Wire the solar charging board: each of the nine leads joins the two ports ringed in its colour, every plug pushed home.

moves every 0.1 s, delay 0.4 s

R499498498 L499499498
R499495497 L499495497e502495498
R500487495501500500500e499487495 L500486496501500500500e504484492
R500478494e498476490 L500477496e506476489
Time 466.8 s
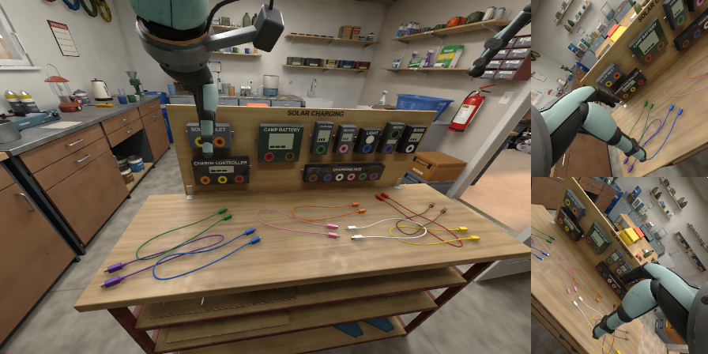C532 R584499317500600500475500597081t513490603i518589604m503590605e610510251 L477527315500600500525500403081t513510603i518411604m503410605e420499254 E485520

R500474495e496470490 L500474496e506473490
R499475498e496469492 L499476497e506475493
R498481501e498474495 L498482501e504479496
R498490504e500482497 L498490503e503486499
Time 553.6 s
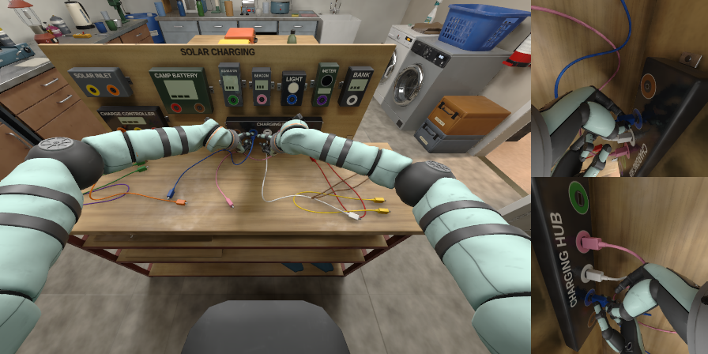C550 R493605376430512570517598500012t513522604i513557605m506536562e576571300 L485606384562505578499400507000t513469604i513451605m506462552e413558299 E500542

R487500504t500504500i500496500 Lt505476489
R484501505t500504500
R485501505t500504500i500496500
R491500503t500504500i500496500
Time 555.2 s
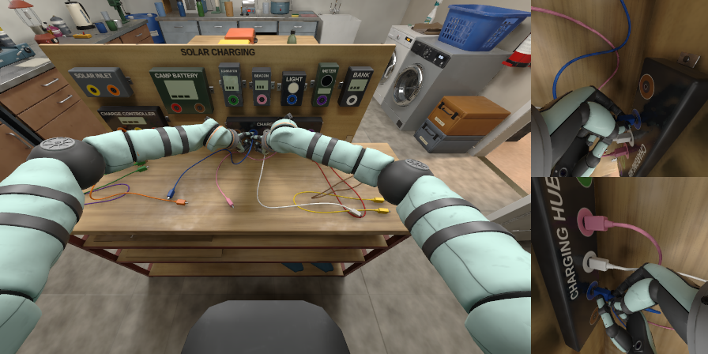C550 R486606380430512570517598500000t512532605i513546606m506536562e567572302 L485606385562505578499400507000t513469604i513451605m506462552e414558300 E500542

R501496510i501482492 L500497502
R501495509
Rm500500497
Lt504478490
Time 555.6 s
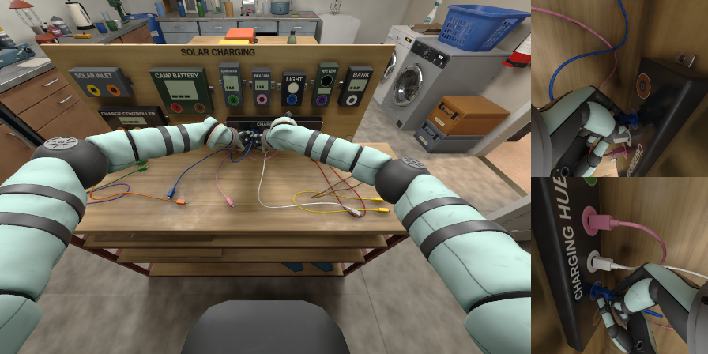C550 R486606382430513570517598500000t512532604i516546606m506536559e566571302 L485606387562505578499400508000t513469604i513451605m506462552e415558300 E500542

hold
hold
R500498502t504513495i503484493 L500498500t502489496i502514495
R500500497t504503498i501494497m500500502 Lt500500499i500501500
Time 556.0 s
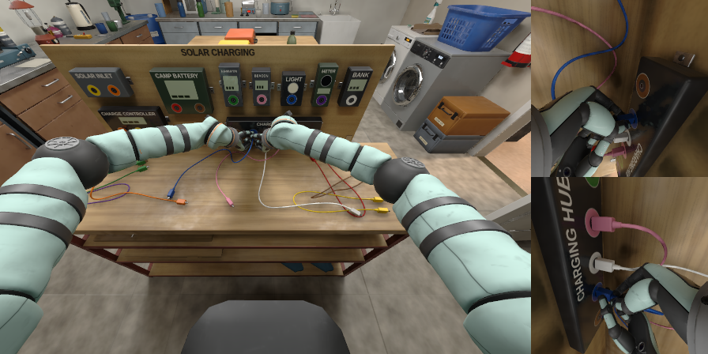C550 R486606383430513570518598500000t510533604i513547606m506536556e565571303 L485606387562505578499400508000t513468603i513450605m506462552e415558301 E500542

R500500497t503492500i500506499m500500506 L500498499t500501500i500499500
R502498497t502489501i499511500 L499498498t501501500i500498500
R510493496t501489501i499513500 L492496492t501502500i500499499
R519487491i499511500 L483492485t501502500i500498500
R525482478t500497500i499507500m500500502 L477488474t500506500i500496499m500501504
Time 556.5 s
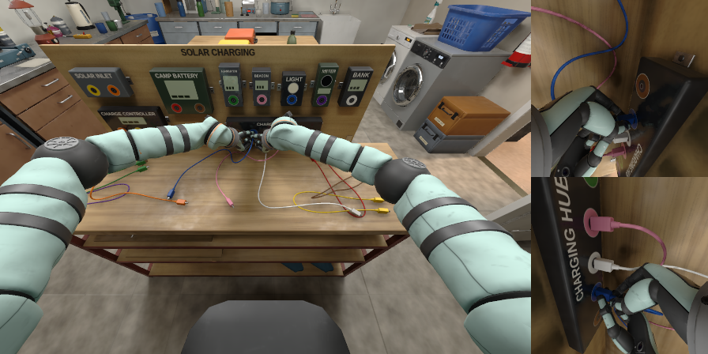C550 R486606382430513570518598500000t511532604i514546606m506536555e566571302 L485606387562505578499400508001t512469604i513449606m506462552e415558300 E500542

R529480466499500499500i500504500 L475483466500500501500i500497500
R534481463497504494500t500501500i500501500 L473477465500501503500t500505501i500498500m500501507e466478480
R539485466494508488500i500497500 L472472467500502505500m500501506e470471479
R543489473491512482500i500496500 L472467473500502509500i500501500m500500505
